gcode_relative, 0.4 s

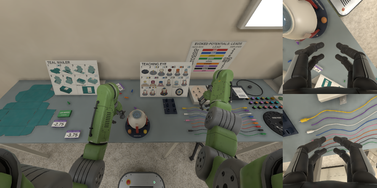R 541 -446 126, -15 3 -99, -20 -98 0, 18, tips 19 -17 147, 18 17 147, -18 17 146, -18 -17 146. L 440 155 165, 4 4 -100, -71 70 0, 31, tips 18 24 147, 18 -23 147, -18 -24 146, -18 24 146. Base. Head 0 50. Camera 111 -2 786, 64 0 -77, 0 -100 0

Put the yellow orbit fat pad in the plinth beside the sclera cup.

T1 G91 G1 X0.2 Y0.3 Z0.1
T2 G91 G1 X49.7 Y73.3 Z-31.2
